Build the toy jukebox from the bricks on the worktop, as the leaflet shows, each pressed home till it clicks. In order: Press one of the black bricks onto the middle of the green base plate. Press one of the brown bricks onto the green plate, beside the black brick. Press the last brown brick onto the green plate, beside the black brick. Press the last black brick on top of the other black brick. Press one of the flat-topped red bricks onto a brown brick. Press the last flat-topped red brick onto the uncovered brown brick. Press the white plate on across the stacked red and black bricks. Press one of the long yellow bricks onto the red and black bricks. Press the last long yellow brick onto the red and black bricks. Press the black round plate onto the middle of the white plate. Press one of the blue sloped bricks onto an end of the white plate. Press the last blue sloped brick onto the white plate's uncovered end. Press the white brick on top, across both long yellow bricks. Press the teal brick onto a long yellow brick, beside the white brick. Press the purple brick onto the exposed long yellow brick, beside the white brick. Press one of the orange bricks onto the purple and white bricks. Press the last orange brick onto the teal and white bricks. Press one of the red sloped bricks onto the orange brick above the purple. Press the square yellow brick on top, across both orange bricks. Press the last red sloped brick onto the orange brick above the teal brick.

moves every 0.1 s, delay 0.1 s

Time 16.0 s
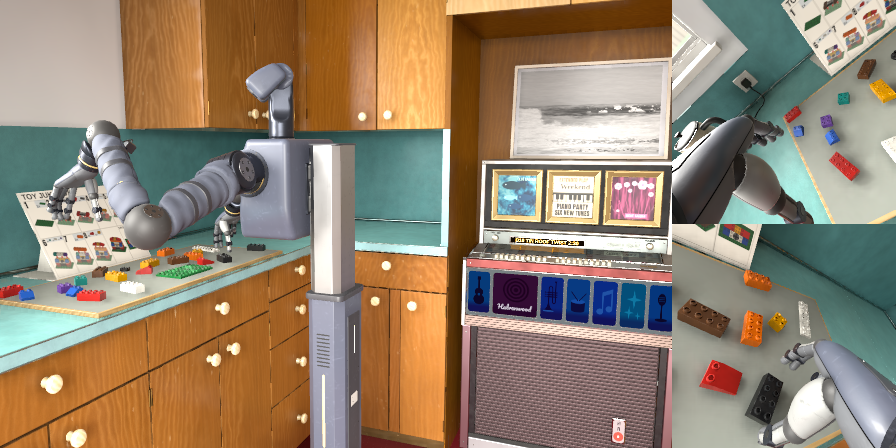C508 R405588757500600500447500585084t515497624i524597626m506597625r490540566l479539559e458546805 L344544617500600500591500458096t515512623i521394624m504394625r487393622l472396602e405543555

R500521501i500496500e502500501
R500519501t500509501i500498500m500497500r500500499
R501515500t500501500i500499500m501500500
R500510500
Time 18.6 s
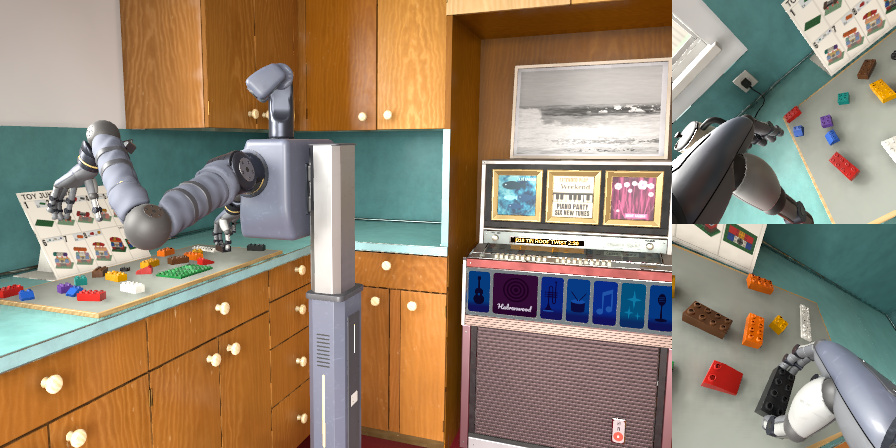C508 R405586756500600500443500582058t515510624i524583625m506583625r490540561l479540555e456537807 L344544617500600500591500458096t515512623i521394624m504394625r487393622l472396602e405543555

R487495473500463500500e502490502
R485498471500459500500r500501497l500501498e505498501
R485500470500458500500e506499502
R485501470499459500500e504496502
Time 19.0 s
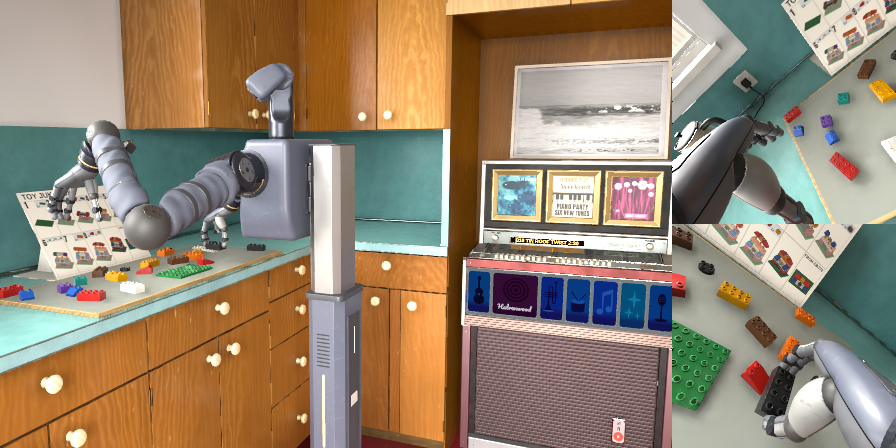C508 R399583745500600501411500545058t515510624i524583626m506583625r490540559l479540553e456532807 L344544617500600500591500458096t515512623i521394624m504394625r487393622l472396602e405543555

R485501470499459500500r500501499l500501499e500493501
R484501471499458500500
R484501470499458501500
R485502470499459501500r499501499
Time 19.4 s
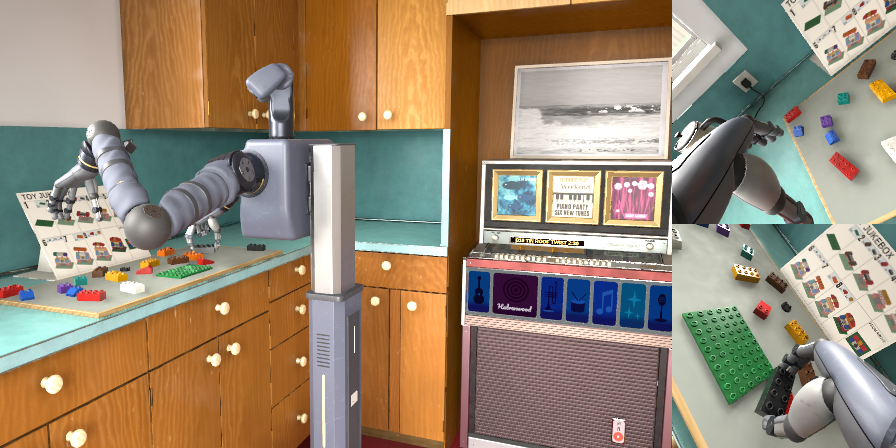C508 R393584732501600501401501485058t515510624i524583626m506583625r490541557l478542551e455530808 L344544617500600500591500458096t515512623i521394624m504394625r487393622l472396602e405543555

R485502470499459500500
R484502470499458500500
R484504471499460500500
R487505476499468501500
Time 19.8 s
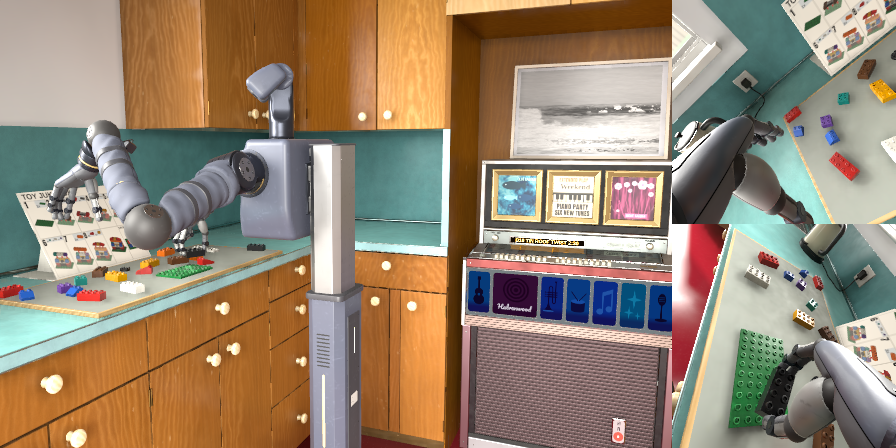C508 R387584719501600501428501430058t515510624i524583626m506583625r490542556l478542551e445526804 L344544617500600500591500458096t515512623i521394624m504394625r487393622l472396602e405543555

R491506483499476501500e479500487
R496504491499487500500e488501492
hold
hold
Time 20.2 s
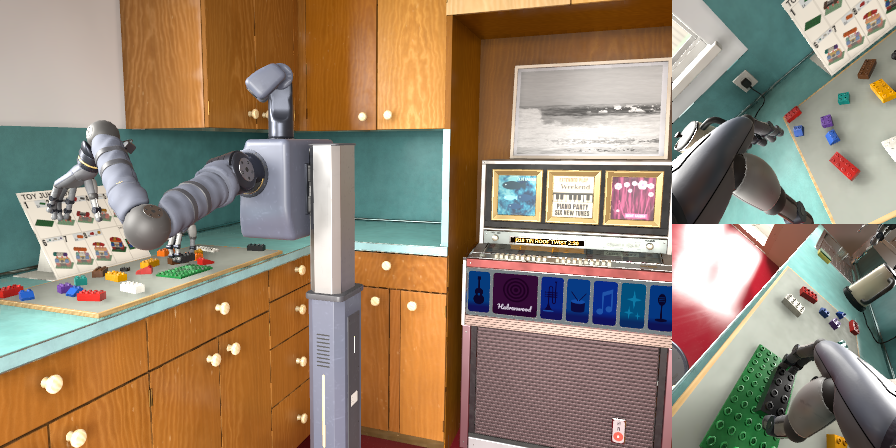C508 R382587711500600500458500409058t515510624i524583626m506583625r490542556l478542551e436526798 L344544617500600500591500458096t515512623i521394624m504394625r487393622l472396602e405543555

hold
R499509501499499498500
R498517501498499495500
R499516501
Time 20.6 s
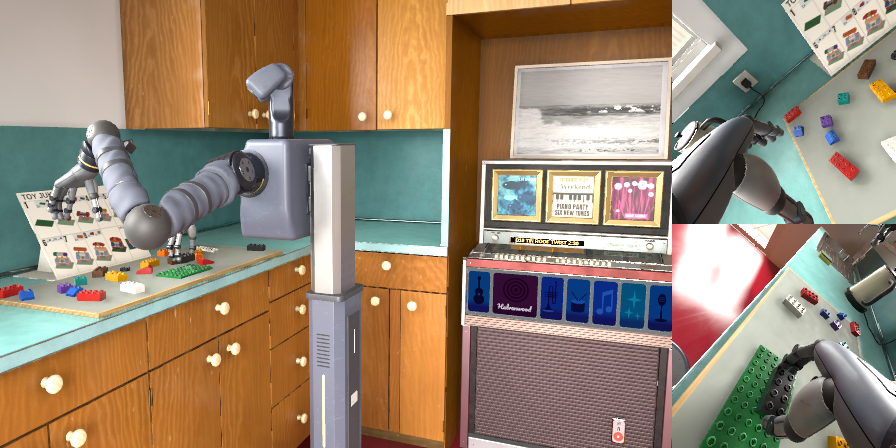C508 R382588711501600500459500409058t515510624i524583626m506583625r490542556l478542551e436527798 L344544617500600500591500458096t515512623i521394624m504394625r487393622l472396602e405543555

R500510500
R500506500
R500503500
hold
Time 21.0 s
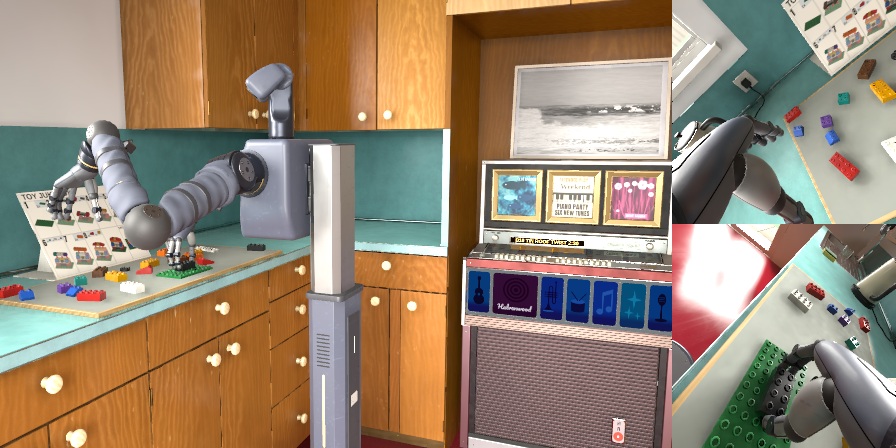C508 R382593711505600498459500409058t515510624i524583626m506583625r490542556l478542551e435531797 L344544617500600500591500458096t515512623i521394624m504394625r487393622l472396602e405543555

hold
R500502501t502530494i499485498m500484496r500501500
R501504501500499500500t502537491i498481497m499480495
R501507500t502538491
R500510501
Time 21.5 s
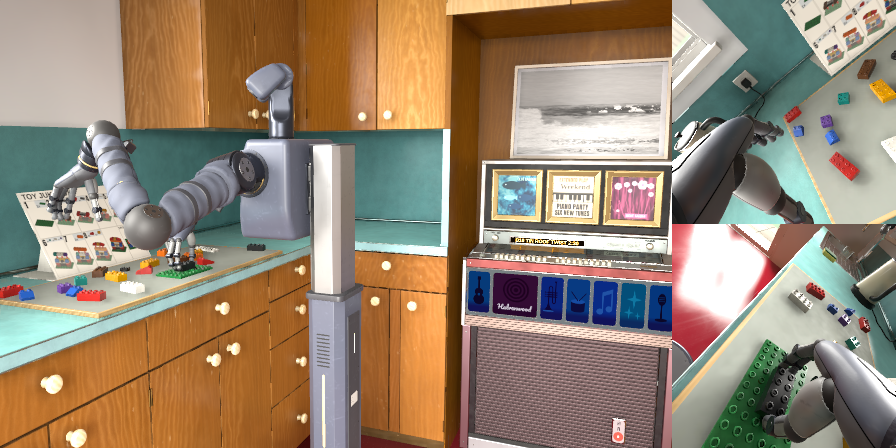C508 R382593711504600498460500409057t515510624i524583625m507583625r490543556l478542551e435531797 L344544617500600500591500458096t515512623i521394624m504394625r487393622l472396602e405543555

R500513501
R500515501
R501514501
hold
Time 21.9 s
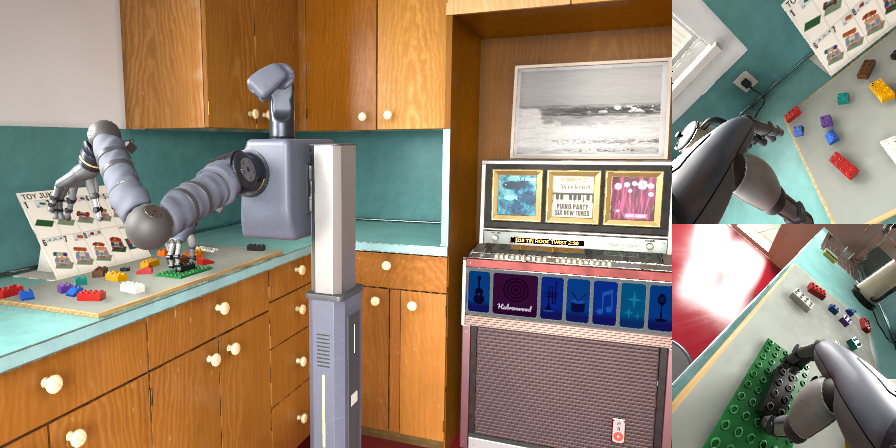C508 R382595711504600498460499408057t515510624i523582625m506582625r490543556l478542551e435532797 L345544617500600500591500458096t515512623i521394624m504394625r487393622l472396602e405543555

R500506502
R500501502
R500501501
R501501501
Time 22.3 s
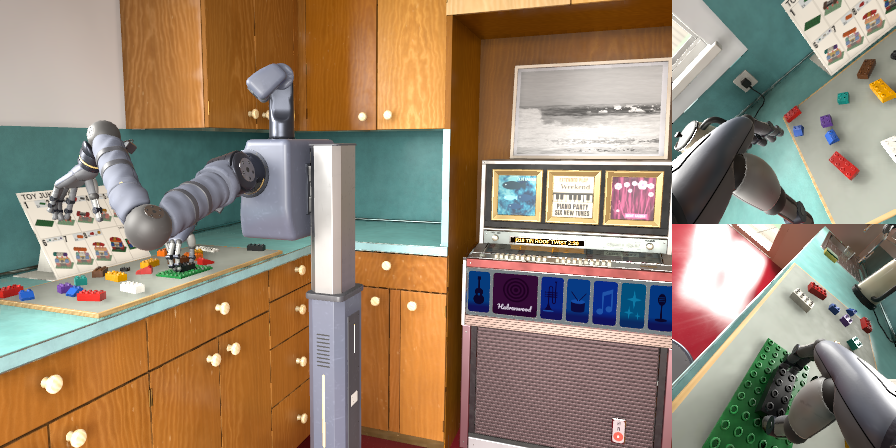C508 R382594711504600498460500408057t515510624i523582625m506582625r490543556l478542551e435532797 L344544617500600500591500458096t515512623i521394624m504394625r487393622l472396602e405543555

hold
R500501501
hold
Le496507504
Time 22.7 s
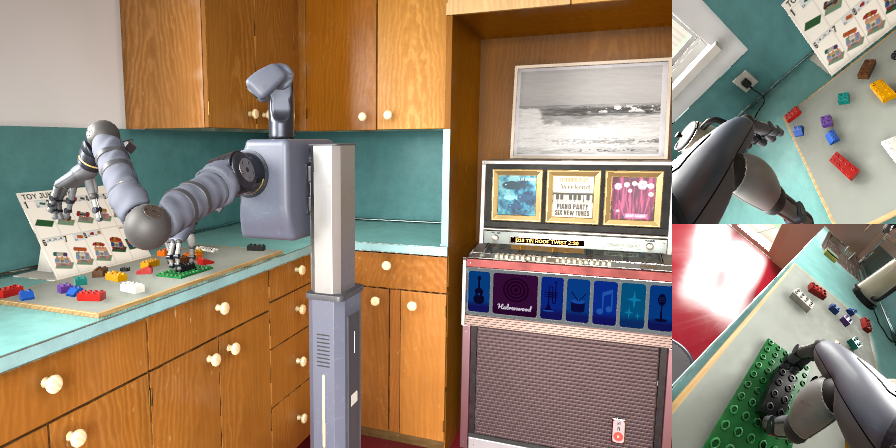C508 R382594711505600498460500408057t515510624i523582625m506582625r490543556l478542551e435532797 L344544617500600500591500458096t515512623i521394624m504394625r487393622l472396602e405543555

Le493514508
Le491517510
Le489518512
Le488519514
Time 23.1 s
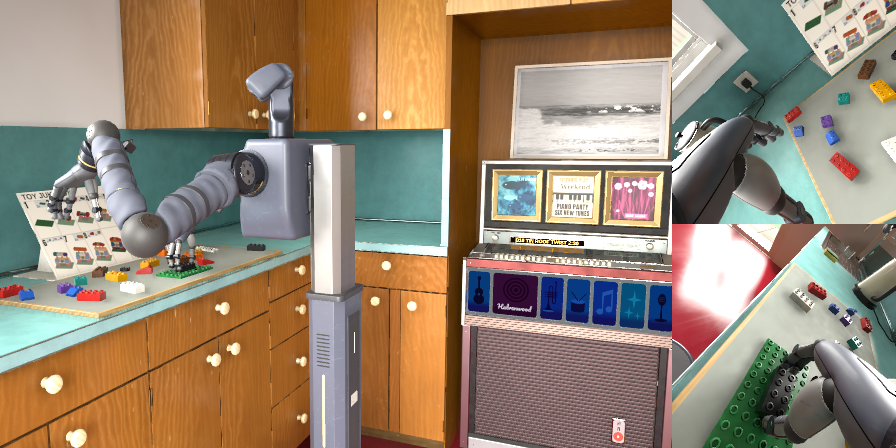C508 R382594711504600498460500408057t515510624i523582625m506582625r490543556l478542551e435532797 L344544617500600500591500458096t515512623i521394624m504394625r487393622l472396602e402547557

Le487519516
Le487519518
Le486519520
Le489514516
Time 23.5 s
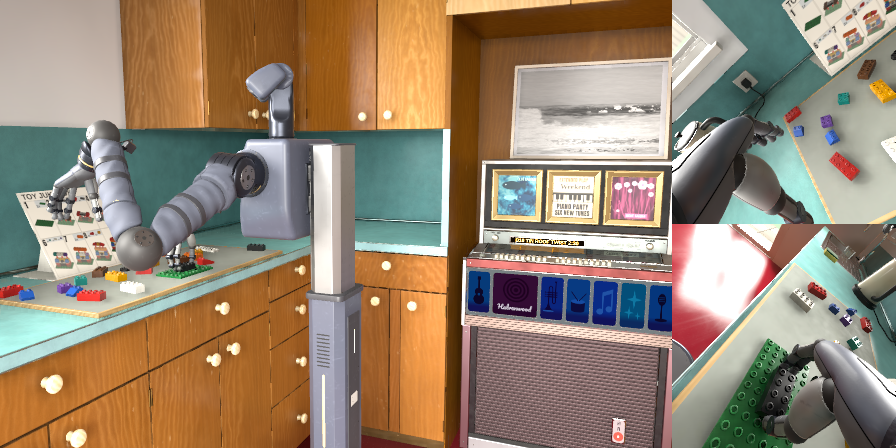C508 R382594711505600498460500408057t515510624i523582625m506582625r490543556l478542551e435532797 L344544617500600500591500458096t515512623i521394624m504394625r487393622l472396602e397556564

hold
hold
hold
Lr500502500
Li501500500m501500500r500520501l501508504
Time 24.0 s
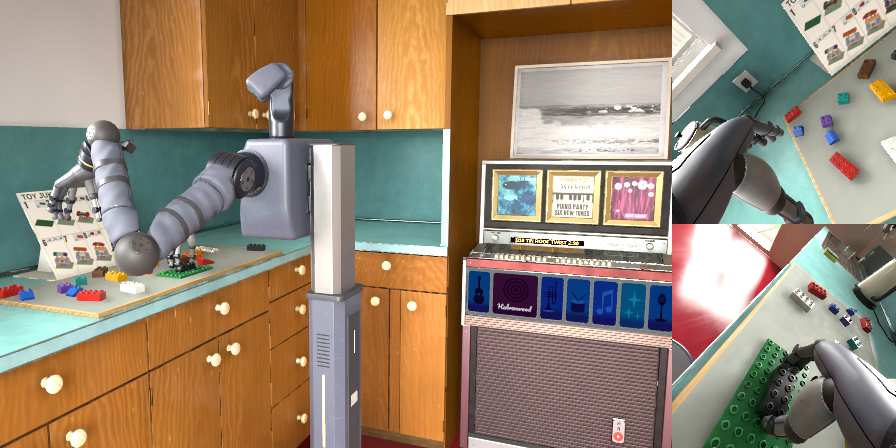C508 R382594711504600498460500408057t515510624i523582625m506582625r490543556l478542551e435532797 L344544617500600500591500458096t515512623i521394624m504394625r487393622l472396602e394559568

Li502500500r501552487l503537506
Lm502500500r502563458l507561486
Li502500500r502543447l507555457
Lr502516459l505528453
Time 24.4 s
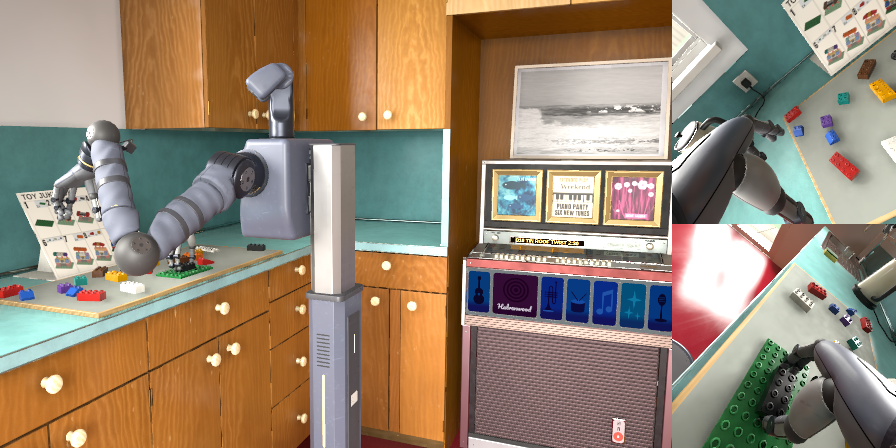C508 R382594711505600498460500408057t515510624i523582625m506582625r490543556l478542551e435532797 L344544617500600500591500458096t515512623i523395624m506394625r489454596l475447601e394559568

Lr501502485l501504471
Lr500500498l500499493
Rt502530495i499486499m500485497 L499501503500501500500t500496501i500507501m500504500r500500497l500499497
R500500501t500510500i500495500m500495500 L496507514500505500500i500508501m500505500r500499497l500500498e502493494
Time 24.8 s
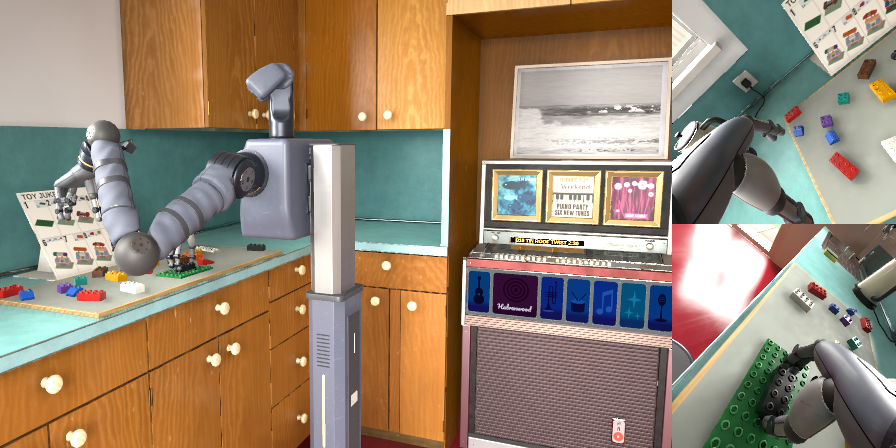C508 R382594711505600498460500408057t515510624i523582625m506582625r490543556l478542551e435532797 L344544617500600500591500458096t515512623i524395624m506394625r490460569l479461562e394559568

R500499501t500499500i500501500m500501500 L492513529500510500500t500496501i500507501m500505500e503484488
R500498500t500498500i500502500m500502500 L488519544500515500500t500494501m500505500e495480492
R500497500t500497500i500503500m500503500 L484523555500518500500t500497501m500501500e482485504
R500489500t500497500i500504500m500504500 L482527561501520500500t500486502i500506500m500506500r500500498l500500498e473498519
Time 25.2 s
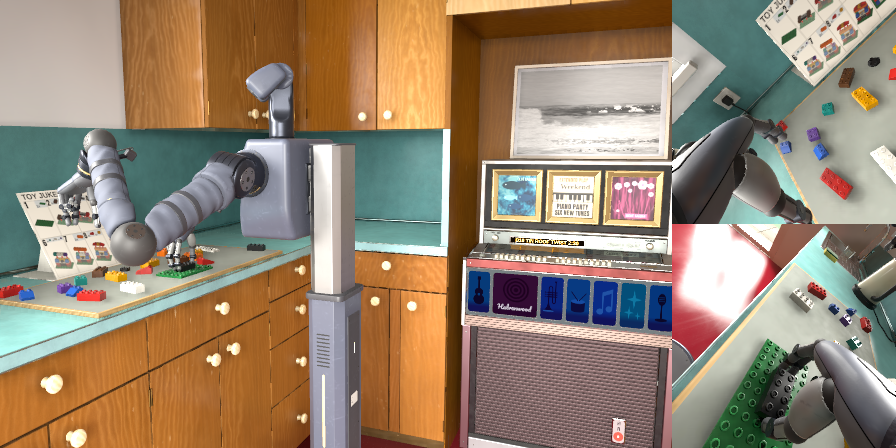C508 R382594711505600498460500408062t515507624i523584625m506584625r490543556l478542551e435532797 L340551631501600499582499443089t515506625i524403626m506400625r490460566l479461560e394553565

R499478501t500491500i500510500m500510500r500499502l501498502 L482530564501521501500t500499500i500499500m500501500r500500499l500500499e469513534
R496476509500503500500t500493500i500507500m500507500r500498506l500499503 L482532566501522501500t500488501i499505501m500507500r500500498l500500499e469524545
R493482521500507500500t500496500r500499505l501498506 L482534567501523501500t500505499i500497500m501500500r500500501l500500501e472527552
R487489536500511501500r500499503 L481534568501524501500t500504499
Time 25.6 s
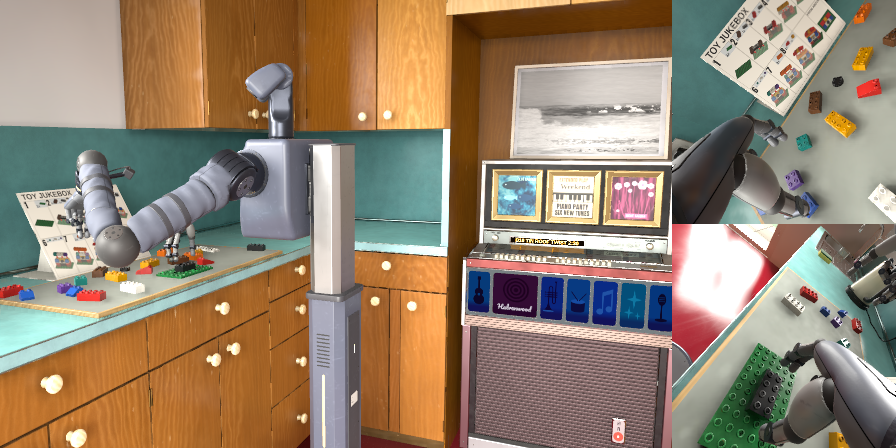C508 R381586714504600498457500410078t515499624i523593625m506593625r490541560l478540554e436528798 L332564658501600499561499420077t515497626i523406626m506405625r490460565l478461559e381557578

R482496550501515502500t500501500r500500502l500500503e525493515 L482534569501523501500m500498500
R479501557501517502500t500501500i501500500r500500502l500500502e524494513 L482533569501523501500
R478503558501518502500r500500502l500500502 L482531568501523501500
R481505549502515501500r500500502 L484526558501520501500
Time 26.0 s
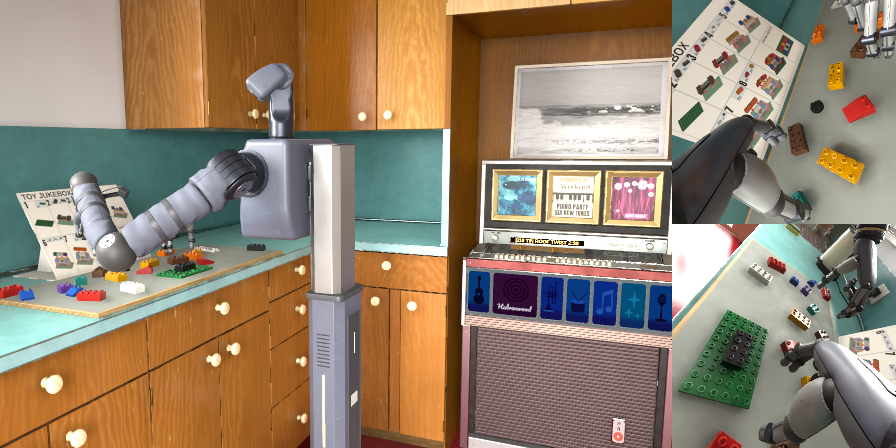C508 R373584735502600498438500422077t515500624i524593625m506593625r490541563l478540558e446525804 L324578687501600499530499405085t515503625i524403626m506404625r490460566l478461560e371565602

R486506537502511501500r500500502 L488522544501515501500
R492505521501507501500 L493514526501509501500
Rr500499501
R501500500r500499501 L500500501
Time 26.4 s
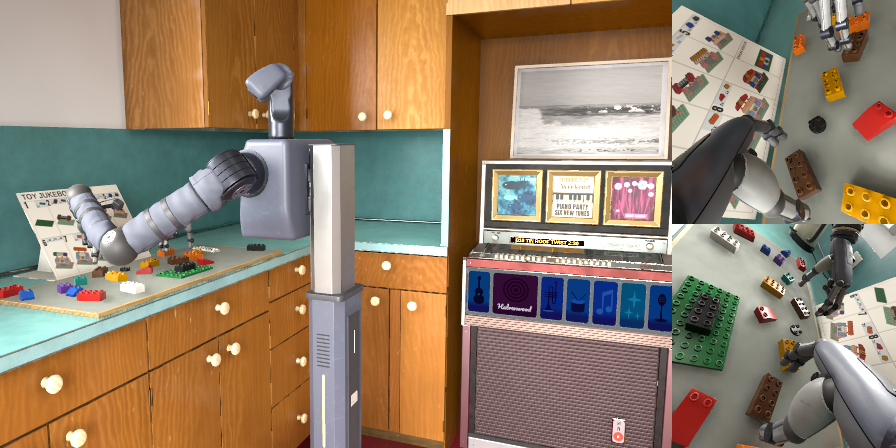C508 R368587749500600500427500432077t515500624i524593625m506593625r490541565l478539559e451526807 L320586703501600500512499401085t515503625i524403626m506404625r490460566l478461560e366565621

R501499499
Lt500499500m500502500
L499507501t500496500i500503500m500505500
L499517500
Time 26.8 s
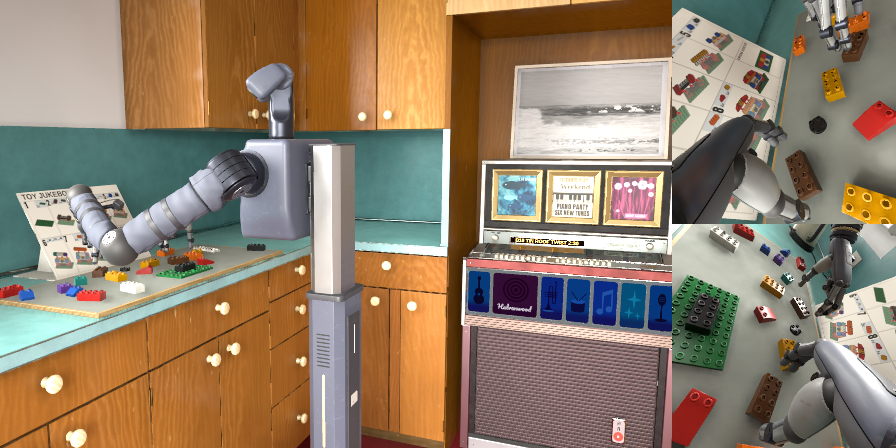C508 R368586749500600500427500432077t515500624i524593625m506593625r490540566l478539559e452526807 L320587703500600500512500401084t515503625i524403626m506405625r490460566l478461560e366565621

R500500499 L500520500t500496500i500503500m500505500
L500517500t500496500i500503500m500505500
L500512500m500505500
L500507500t500497500i500503500m500505500
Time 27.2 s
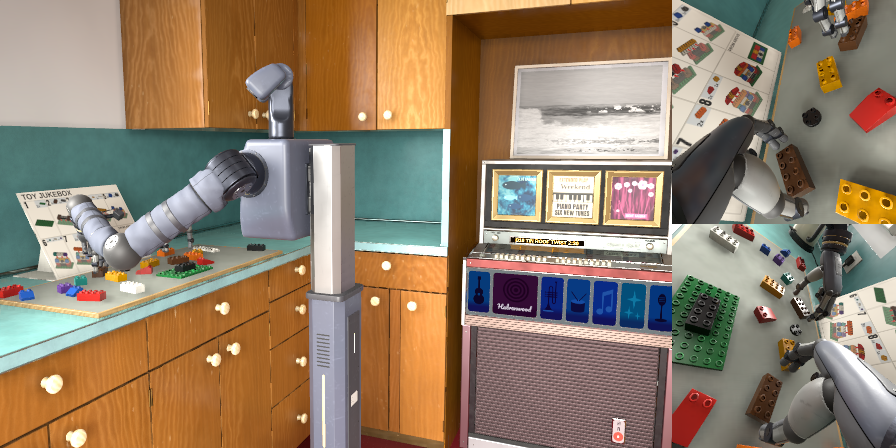C508 R368586749500600500427500432077t515500624i524593625m506593625r490540566l478539559e451526807 L319594703500600500512500401073t515498625i524408626m506411625r490460566l478461560e368567621

L500503500t500497500i500503500m500505500
Lt500497500m500505500
Lt500497500i500503500m500505500
Lt500497500i500503500m500505500
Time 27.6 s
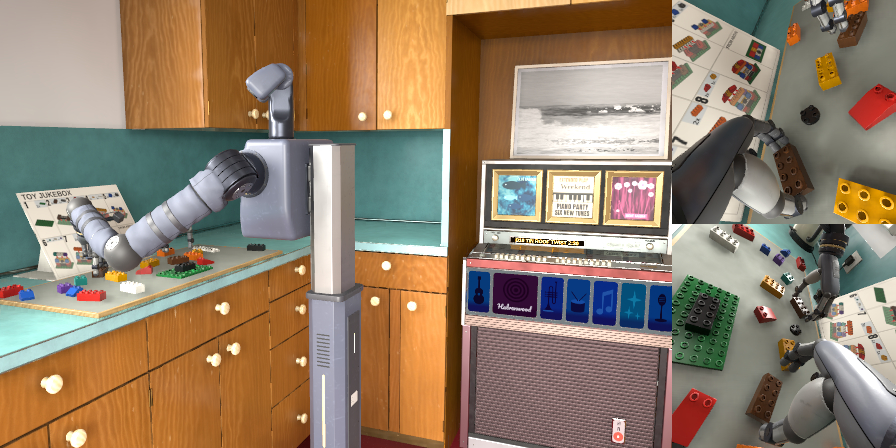C508 R368586749500600500427500432077t515500624i524593625m506593625r490540566l478539559e451526807 L319596703500600500512500401066t515494625i524411626m506417625r490460566l478461560e368568621

L500496500t500501500m501500500
L500490500i500503500m500499500
L500482500i500503500
L501476500i500503500
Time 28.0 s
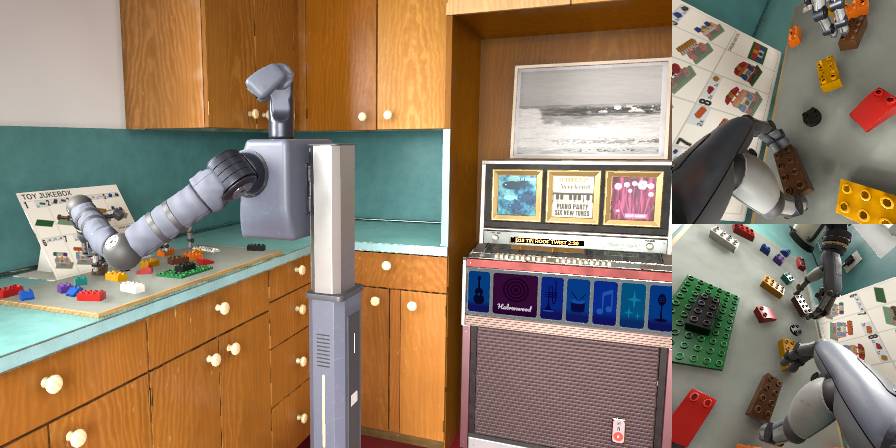C508 R368587749500600500427500432077t515500624i524593625m506593625r490540566l478539559e451526807 L319593703500600500512500401064t515495625i524414626m506417626r490460566l478461560e368567621

L506477499500506500500t500501500i500503500
L514483499500515500500i500504500
L524490499500525500500
L533494498500534500500i500504500
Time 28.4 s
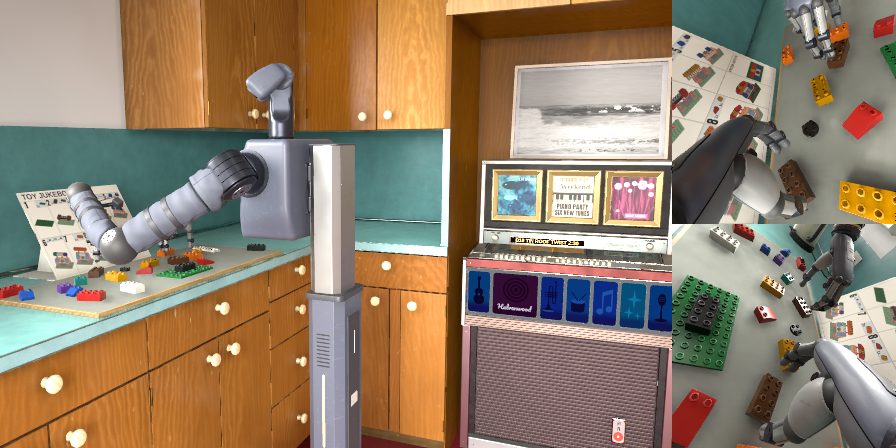C508 R368587749500600500427500432077t515500624i524593625m506593625r490540566l478539559e451526807 L323584702500600500497500400063t515496625i524419626m506417626r490460566l478461560e366564621

L537497498500539500500t500501500i500505500
L538498498499541499500i500505500
L539500498499541499500i500506500
L539501498500541499500i500506500e496493510
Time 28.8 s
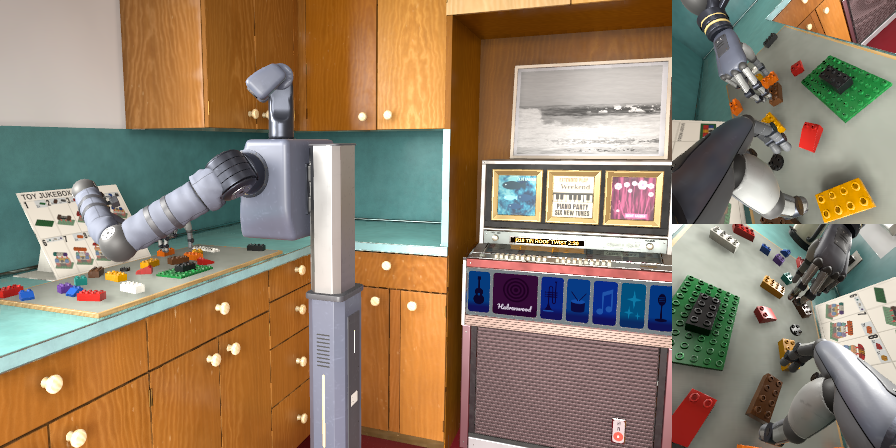C508 R368586749500600500427500432077t515500624i524593625m506593625r490540566l478539559e451526807 L339583702500600500443500418061t515496625i524424626m506417626r490460566l478461560e365563624

L539500498500541500500t500501500i500507500e490482504
L539500497500541500500i500507500e486473502
L539501497500540499500i500507500e486470505
L538501498499540499500i500507500e487469510
